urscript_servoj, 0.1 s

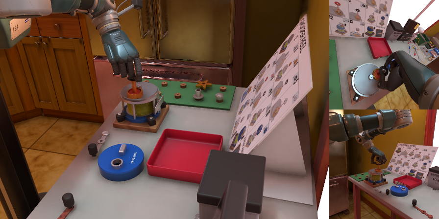R joints 108 38 -114 126 -112 99 -34, 464 -130 147, 8 5 -100, 54 -84 0, 17, tips 17 24 107, 18 68 108, 6 45 64, -10 42 57, -22 41 52. Torso joints 715. Base. Camera 640 -951 554, -10 85 -52, 99 8 -6
servoj([1.8813, 0.6562, -1.9956, 2.2020, -1.9532, 1.7222, -0.5872])
rq_move(209)
set_thumb([0.017, 0.024, 0.107])
set_index([0.018, 0.068, 0.108])
set_middle([0.006, 0.045, 0.064])
set_ring([-0.010, 0.042, 0.057])
set_little([-0.022, 0.041, 0.052])
set_torso([0.715])
set_base([0.000, 0.000, 0.0000])

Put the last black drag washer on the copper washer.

servoj([1.8730, 0.6543, -2.0002, 2.2023, -1.9622, 1.7196, -0.5806])
rq_move(249)
set_thumb([0.017, 0.027, 0.105])
set_index([0.018, 0.062, 0.106])
set_little([-0.021, 0.041, 0.053])
